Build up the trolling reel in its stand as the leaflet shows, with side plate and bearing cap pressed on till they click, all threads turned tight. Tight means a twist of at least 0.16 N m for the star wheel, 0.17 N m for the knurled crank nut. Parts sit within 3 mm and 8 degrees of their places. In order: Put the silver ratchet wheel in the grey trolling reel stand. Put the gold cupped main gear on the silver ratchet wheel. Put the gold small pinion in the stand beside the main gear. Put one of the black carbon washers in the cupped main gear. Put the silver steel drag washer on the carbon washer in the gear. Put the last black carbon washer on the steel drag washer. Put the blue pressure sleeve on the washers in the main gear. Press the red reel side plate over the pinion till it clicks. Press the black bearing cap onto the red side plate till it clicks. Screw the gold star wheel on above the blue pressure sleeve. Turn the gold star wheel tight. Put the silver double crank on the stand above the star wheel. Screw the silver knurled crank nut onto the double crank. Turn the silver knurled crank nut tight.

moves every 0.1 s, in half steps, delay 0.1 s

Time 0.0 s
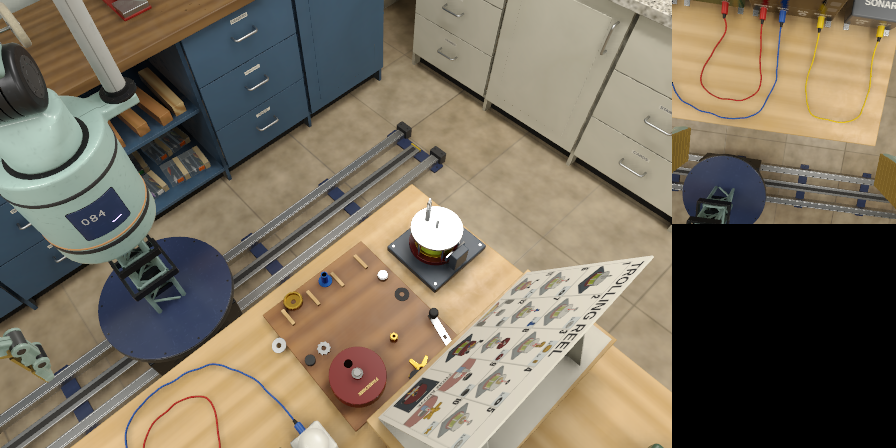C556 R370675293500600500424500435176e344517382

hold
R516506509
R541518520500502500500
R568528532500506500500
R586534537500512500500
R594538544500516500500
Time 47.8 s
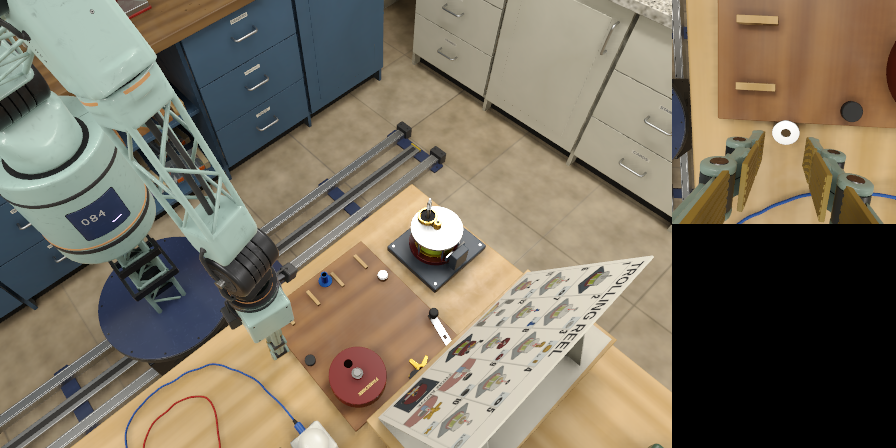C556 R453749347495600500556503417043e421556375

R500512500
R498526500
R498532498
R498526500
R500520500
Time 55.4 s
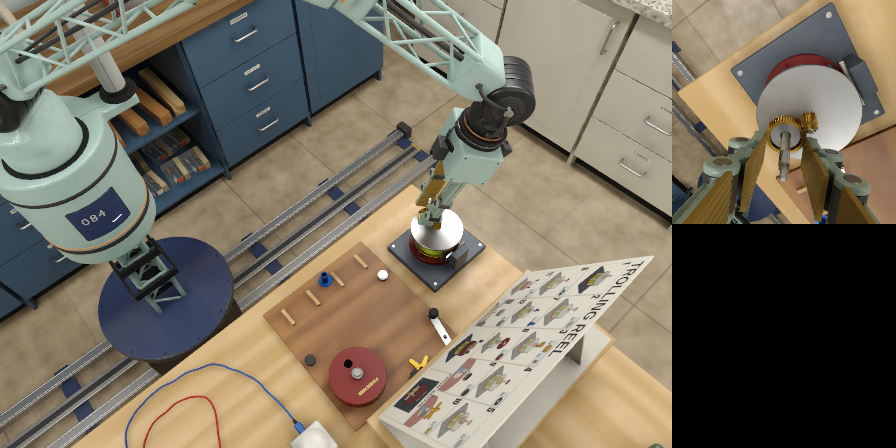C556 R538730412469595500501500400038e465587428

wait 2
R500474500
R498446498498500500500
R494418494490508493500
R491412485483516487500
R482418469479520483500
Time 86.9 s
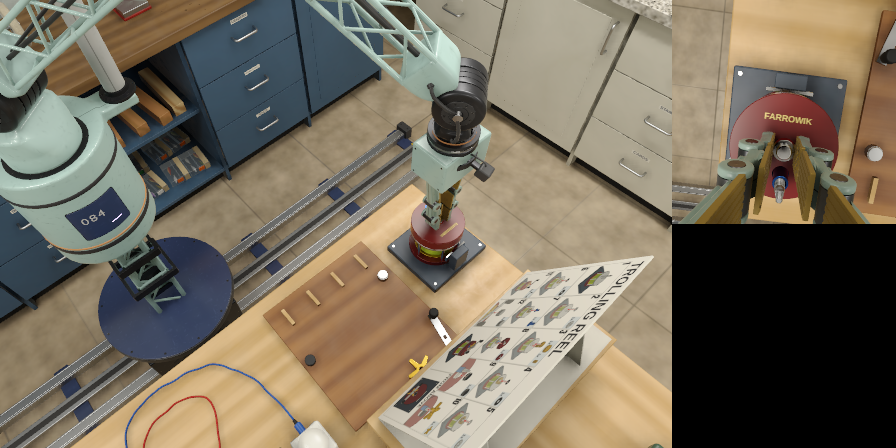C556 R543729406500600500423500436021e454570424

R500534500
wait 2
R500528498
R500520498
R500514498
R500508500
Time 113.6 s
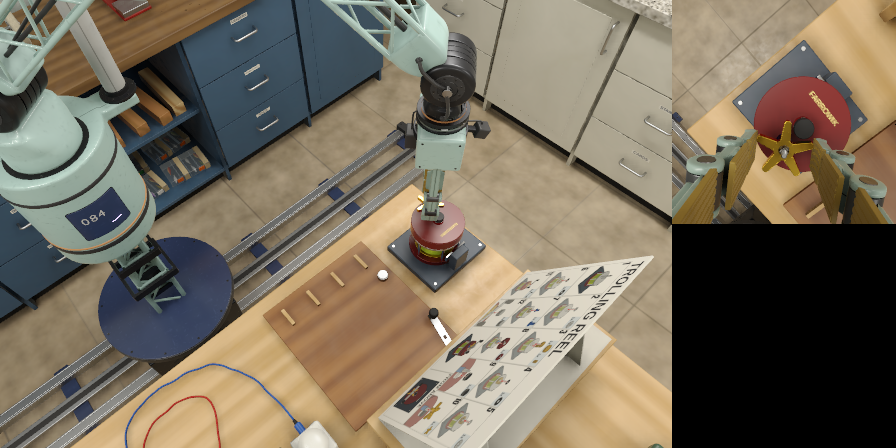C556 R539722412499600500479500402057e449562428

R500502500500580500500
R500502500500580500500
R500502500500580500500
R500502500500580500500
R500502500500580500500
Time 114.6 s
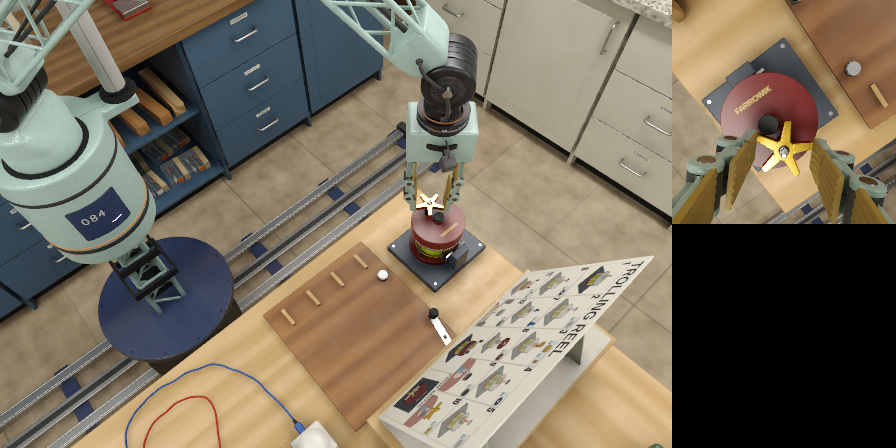C556 R539722412499600500401499515057e449563428

R500502500500580500500
R500502500500578500500
R500502500500578500500
R500502500500580500500
R500502500500580500500
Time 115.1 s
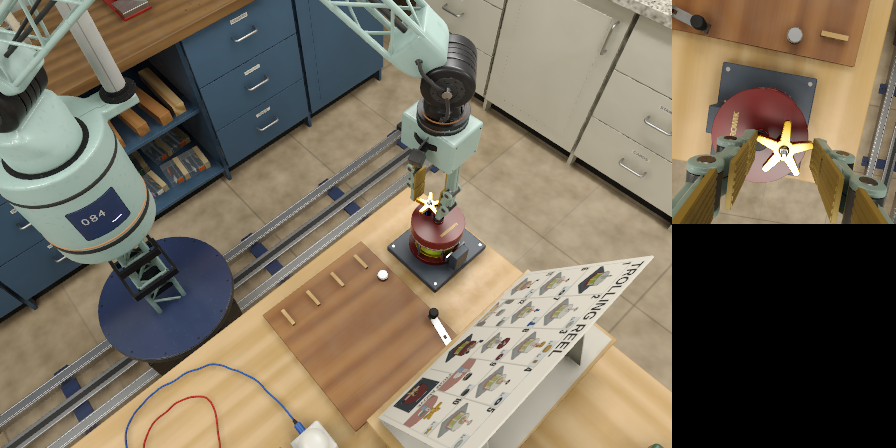C556 R539722412500600500444499583057e449562427

R500502500500572500500
R500500500500558500500
R500500500500540500500
R500500500500520500500
hold
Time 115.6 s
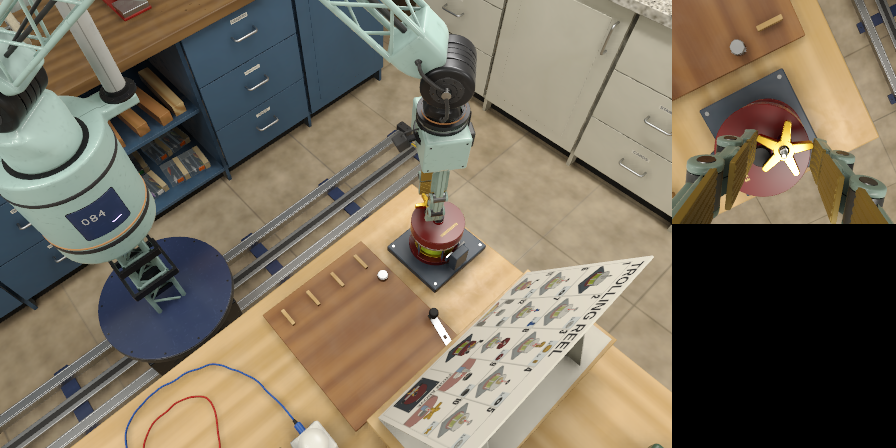C556 R539722412500600501493499600057e449562427

hold
R500500500500498500511
hold
R500500500500500500500
hold
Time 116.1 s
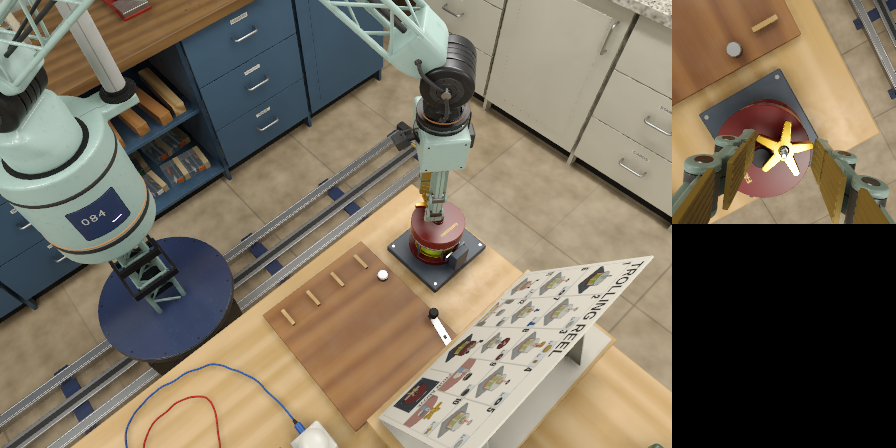C556 R539722412500600501495499600069e449562427

R500500500500498500500
R500500500500476500500
R500500500500448500500
R500500500500430500500
R500500500500422500500
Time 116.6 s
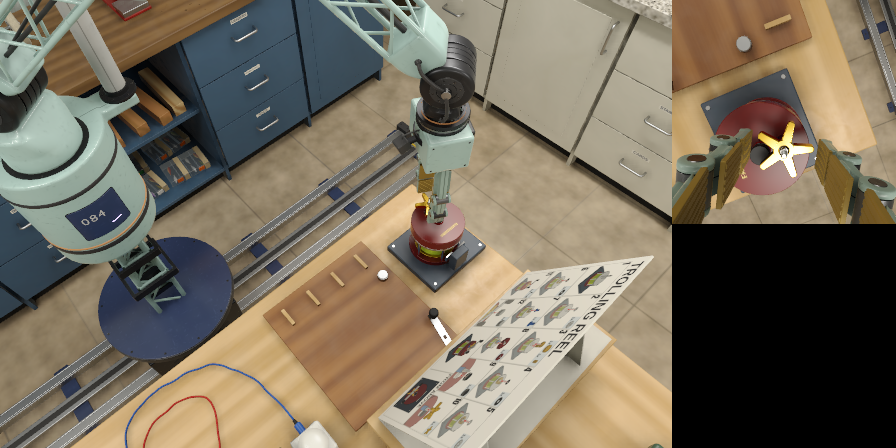C556 R539722412500600501476499597069e449562427

R500500500500420500500
R500502500500420500500
R500502500500420500500
R500500500500418500500
R500498500500418500500
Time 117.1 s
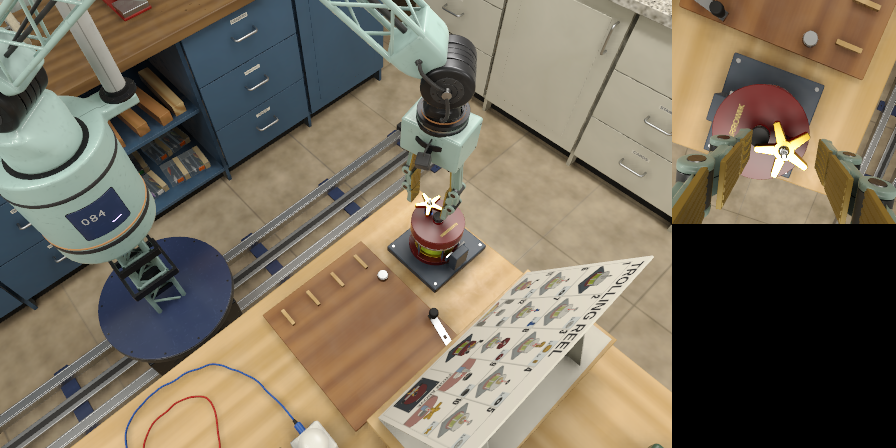C556 R539722412500600500416499555069e449563428

R500500500500418500500
R500500500500420500500
R500500500500420500500
R500500500500420500500
R500500500500420500500
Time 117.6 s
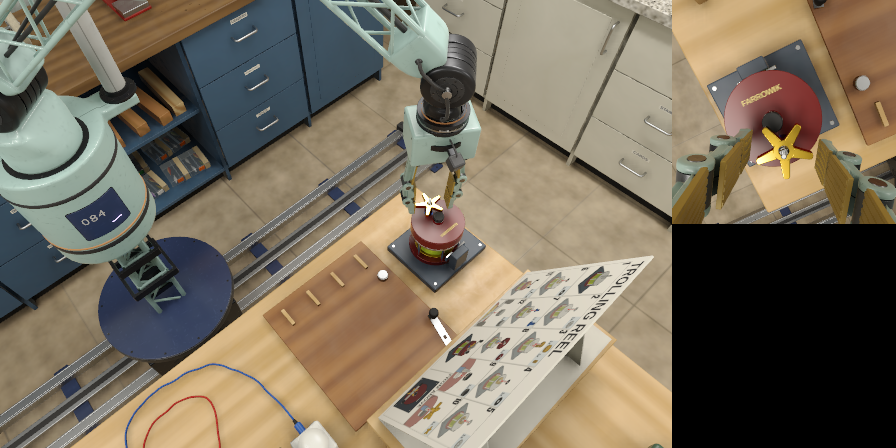C556 R539722412500600500404500473069e449562428

R500500500500418500500
R500500500500418500500
R500500500500420500500
R500500500500420500500
R500500500500420500500
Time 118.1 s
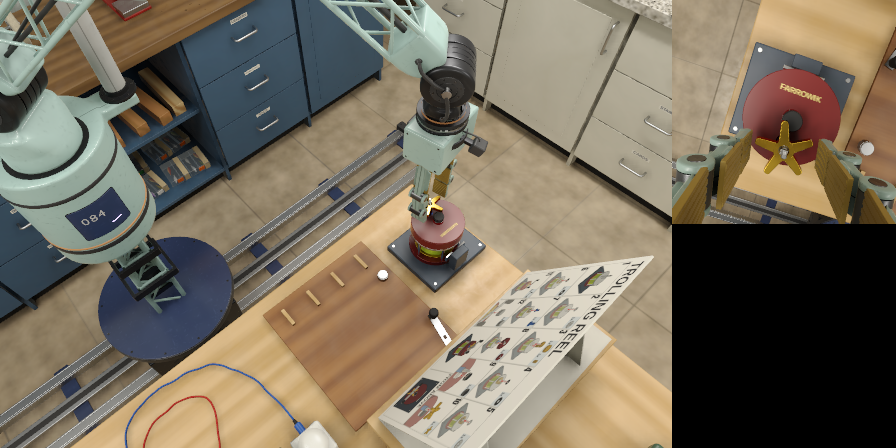C556 R539722412500600500444500417069e449562428

R500500500500418500500
R500500500500418500500
R500500500498420500500
R500500500498420500500
R500500500500420500500
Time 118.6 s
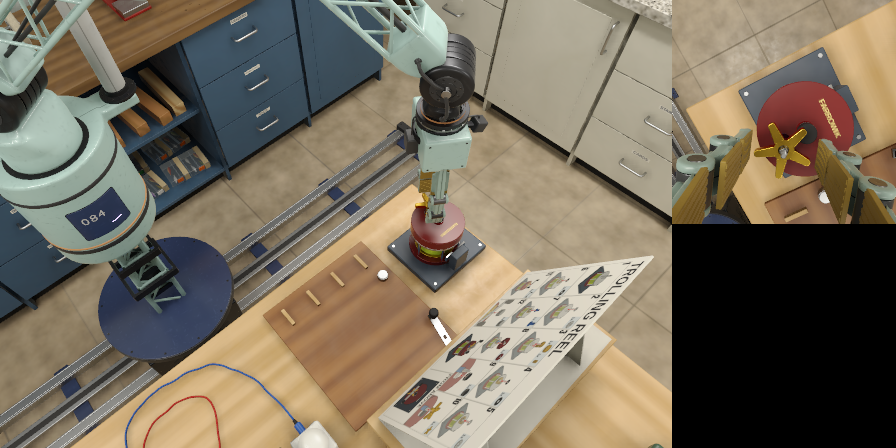C556 R539722412500600500517500401069e449562428

R500500500500418500500
R500500500500418500500
R500500500500420500500
R500500498500420500500
R500500500500418500500
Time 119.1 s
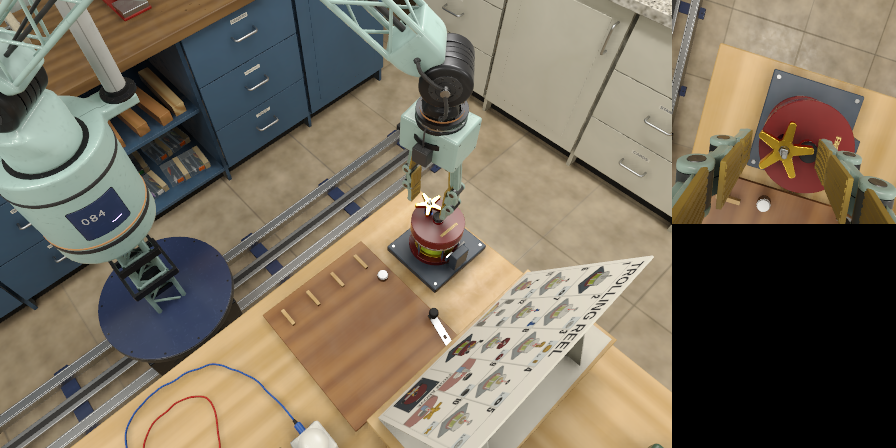C556 R539722412500600500585499447069e449562428

R500500500500418500500
R500500500500420500500
R500500500500420500500
R500500500500418500500
R500500500500418500500
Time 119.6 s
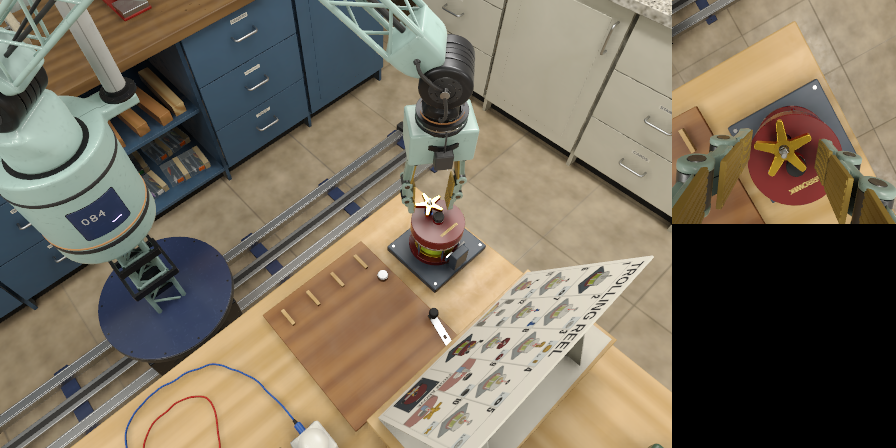C556 R539722412500600500598500522069e449562428

R500500500500420500500
R500500500500422500500
R500500500500434500500
R500500500500452500471
R500500500500474500500
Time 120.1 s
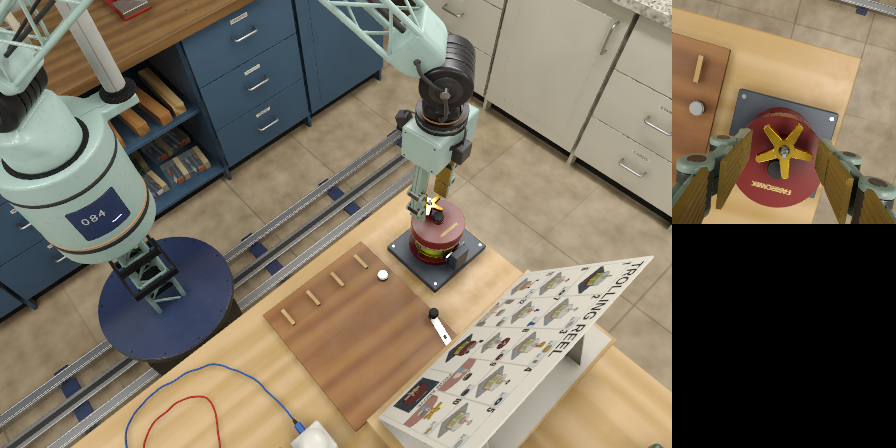C556 R539722412500600500564499577069e449562427

R500500500500490500500
R500500500
R500500500500504500500
R500500500500524500500
R500500500500552500500
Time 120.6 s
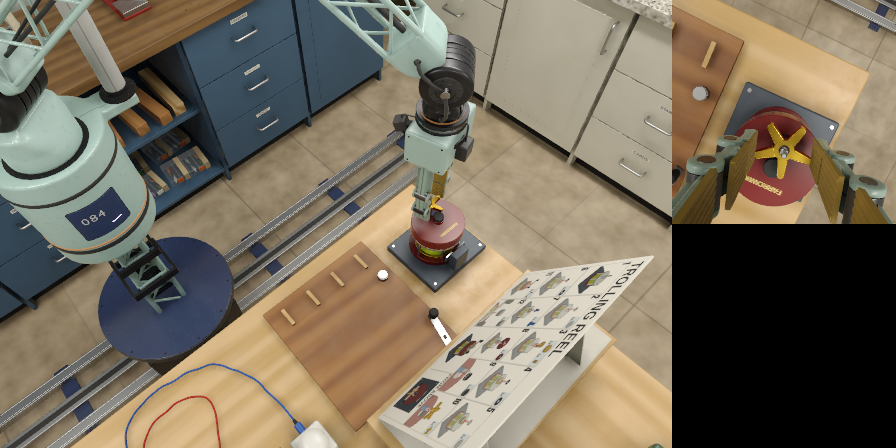C556 R539722412500600500555499584057e449562427

R500500500500570500500
R500500500500578500500
R500500500500580500500
R500500500500582500500
R500500500500580500500
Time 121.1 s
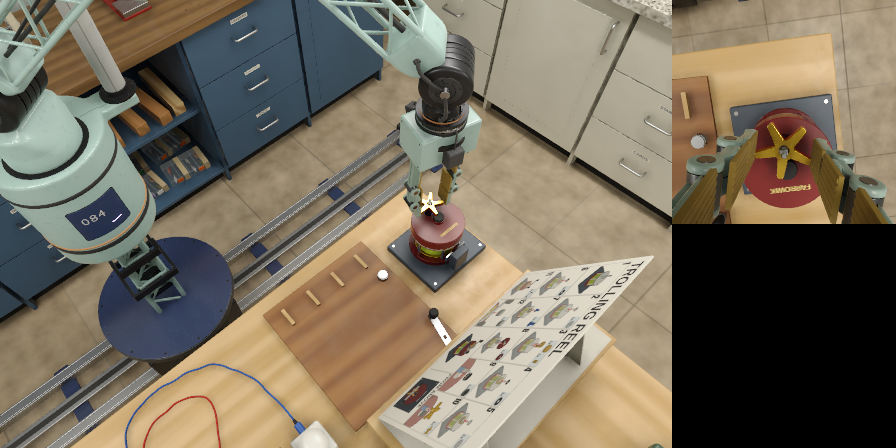C556 R539722412500600500594500535057e449562428

R500500500500580500500
R500500500500582500500
R500500500500582500500
R500500500500580500500
R500500500500580500500
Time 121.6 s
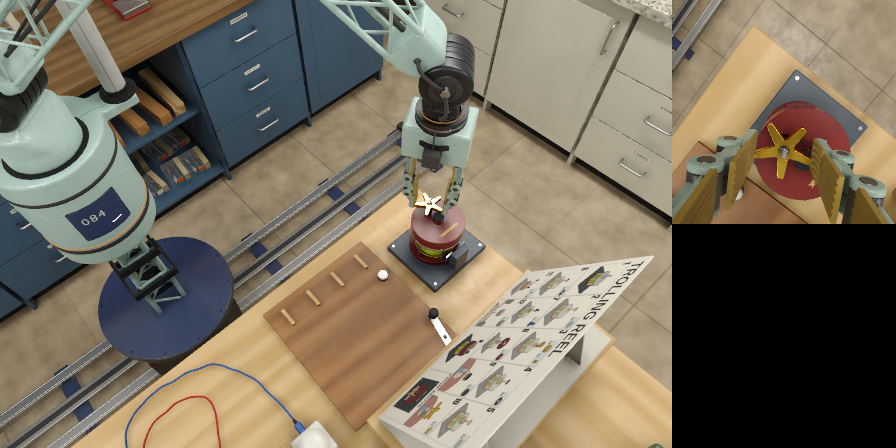C556 R539722412500600500591500459057e449562428

R500500500500582500500
R500500500500582500500
R500500500500580500500
R500500500500582500500
R500500500500582500500
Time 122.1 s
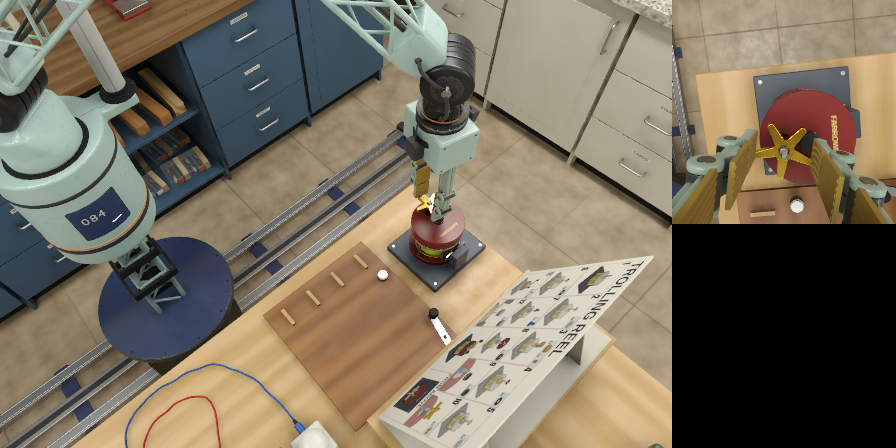C556 R539722412500600499538500407057e449562428

R500500500500580500500
R500500500500580500500
R500500500500582500500
R500500500500580500500
R500500500500580500500
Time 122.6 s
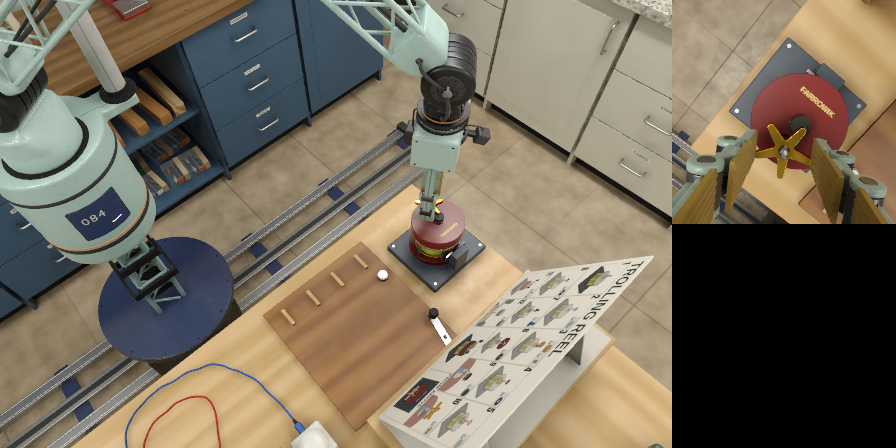C556 R539722412499600500455499411057e449563428

R500500500500582500500
R500500500500582500500
R500500500500582500500
R500500500500580500500
R500500500500580500500
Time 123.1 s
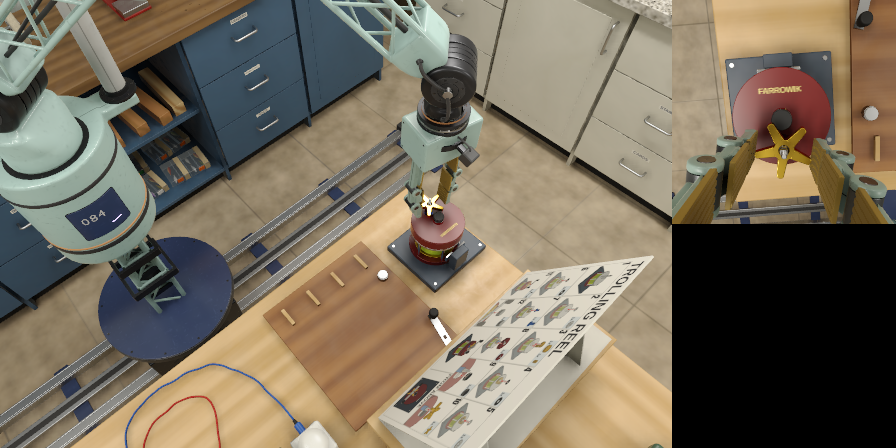C556 R539722412499600500408499460057e450563428

R500500500500580500500
R500500500500582500500
R500500500500582500500
R500500500500582500500
R500500500500580500500
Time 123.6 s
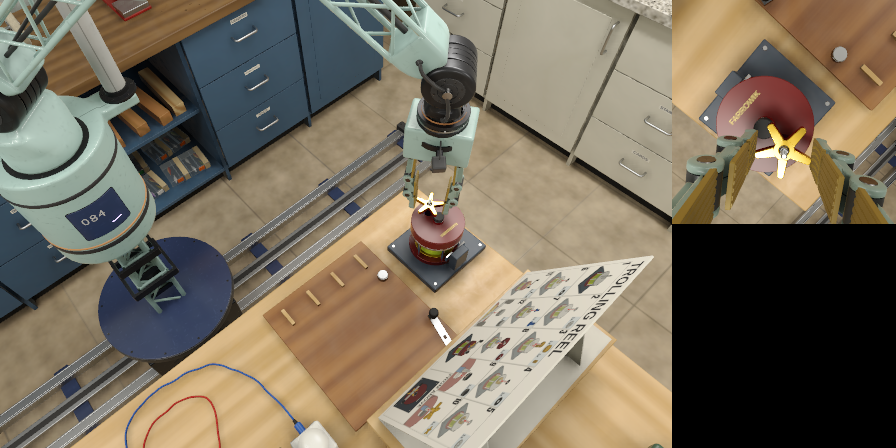C556 R539722412499600500407499536057e449563427

R500500500500580500500
R500500500500582500500
R500500500500582500500
R500500500500580500500
R500500500500566500500
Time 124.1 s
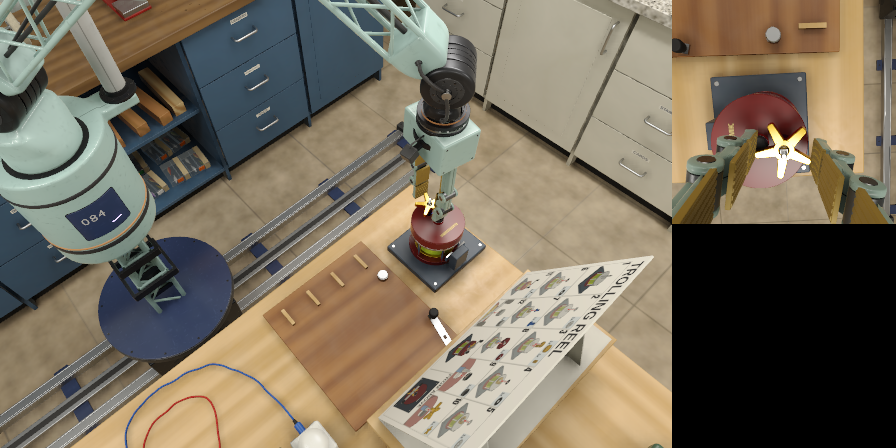C556 R539722412500600501458499591057e449563427

R500500500500548500500
R500500500500526500500
R500500500500510500500
hold
hold
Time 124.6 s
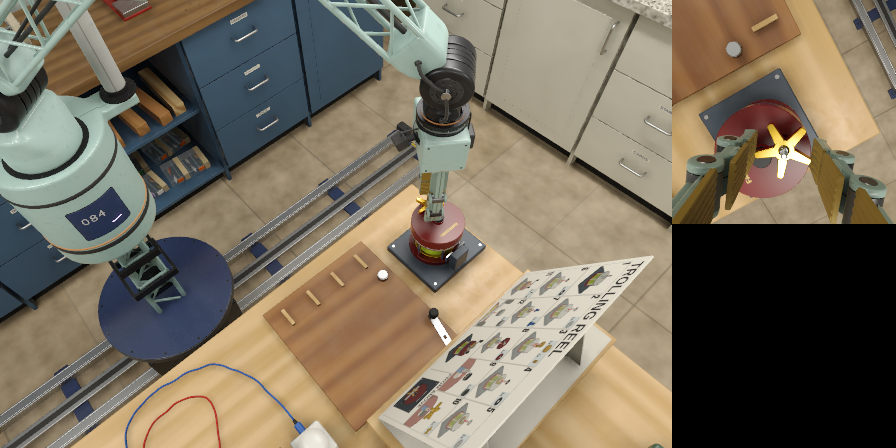C556 R539722412500600501495499600057e449562427

R500500500500500500511
hold
hold
hold
R500500500500488500500
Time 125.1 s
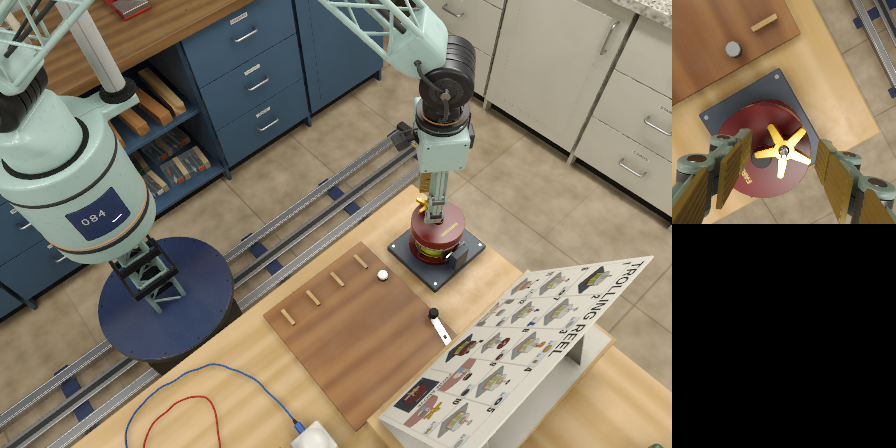C556 R539722412500600501495499600069e449562427

R500500500500462500500
R500500500500438500500
R500500500500424500500
R500500500500420500500
R500500500500420500500
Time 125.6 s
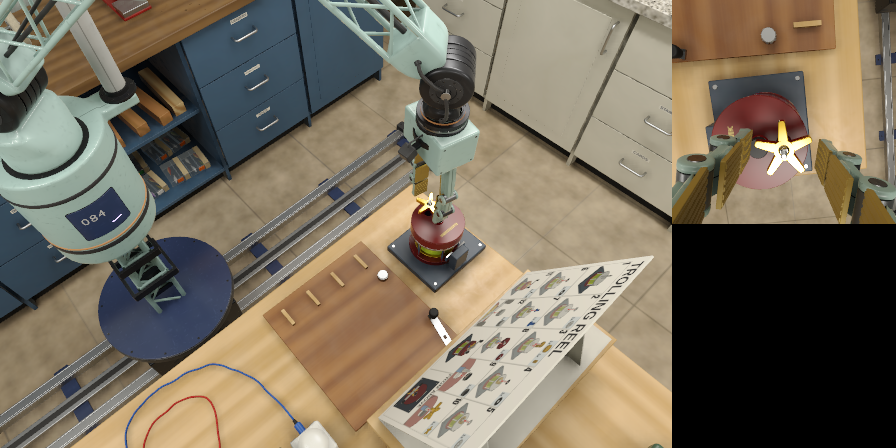C556 R539722412500600501443499582069e449562427

R500500500500420500500
R500500500500418500500
R500500500500418500500
R500500500500420500500
R500500500500420500500
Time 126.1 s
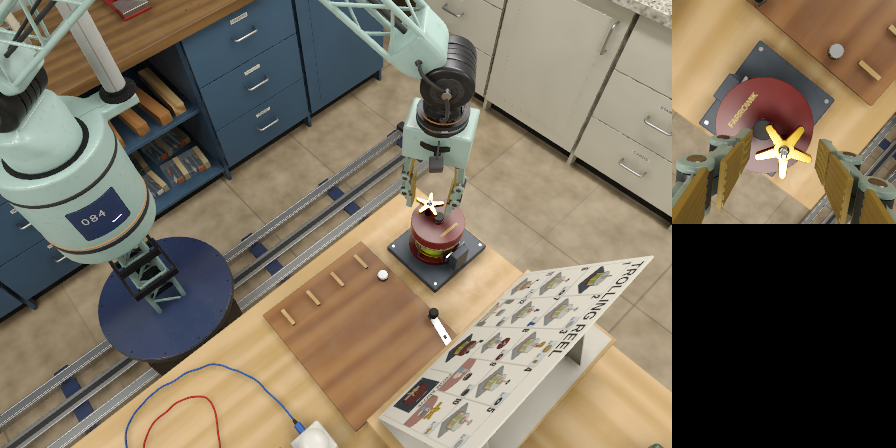C556 R539722412500600500403500526069e449563427

R500500500500420500500
R500500500500420500500
R500500500500418500500
R500500500500418500500
R500500500500420500500
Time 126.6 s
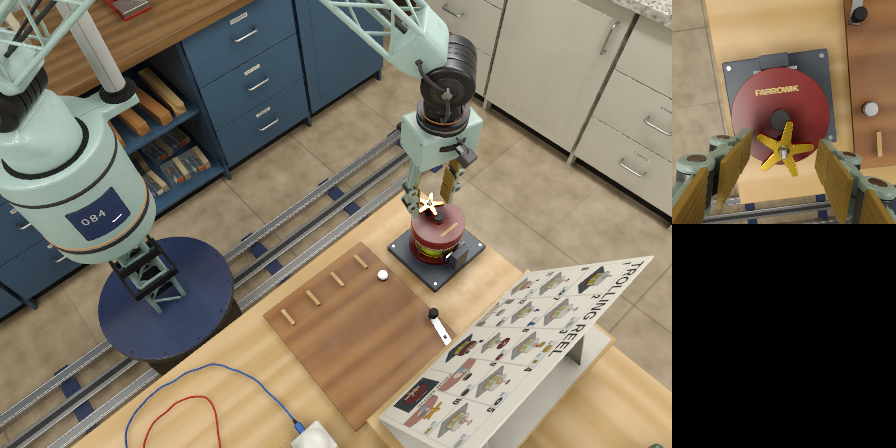C556 R539722412500600500413500451069e449563428

R500500500500420500500
R500500500500420500500
R500500500500420500500
R500500500498420500500
R500500500498418500500
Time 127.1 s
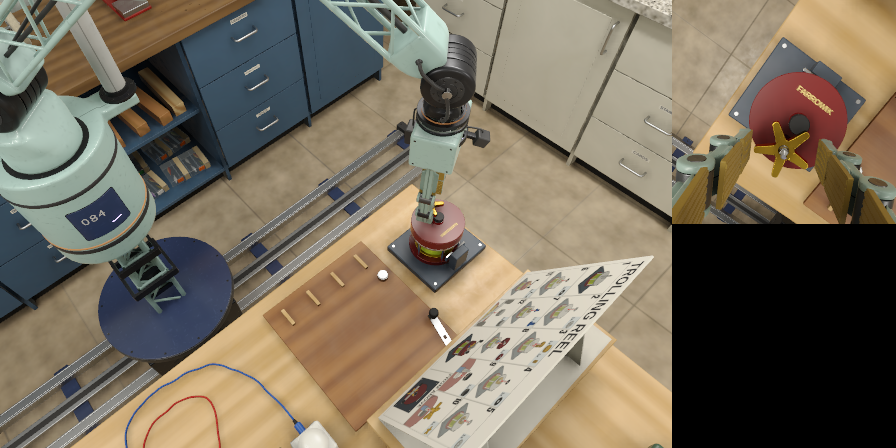C556 R539722412500600500471500404069e449563428

R500500500500418500500
R500500500500418500500
R500500500500420500500
R500500500500420500500
R500500498500420500500
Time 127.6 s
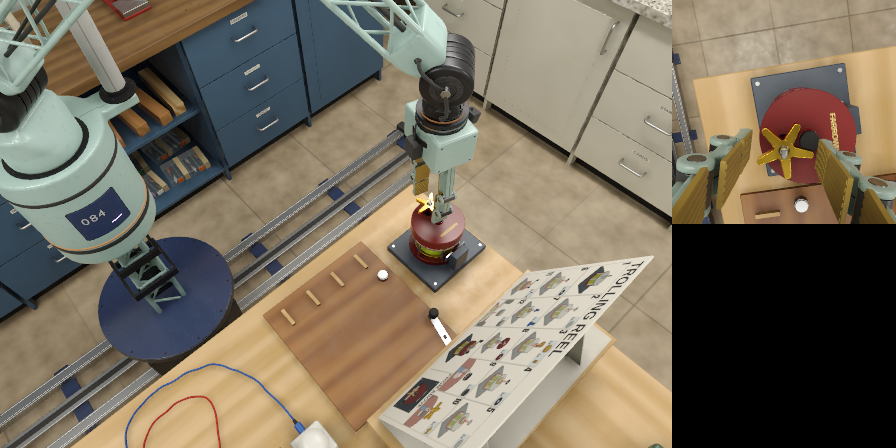C556 R539722412500600499553499415069e449562428

R500500500500420500500
R500500502500418500500
R500500500500418500500
R500500500500420500500
R500500500500420500500
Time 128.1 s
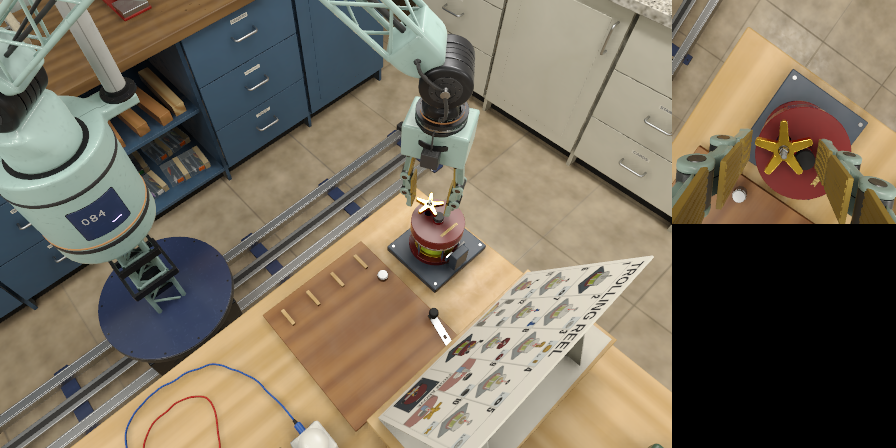C556 R539722412500600500595500469069e449562428

R500500500500420500500
R500500500500420500500
R500500500500420500500
R500500500500420500500
R500500500500420500500
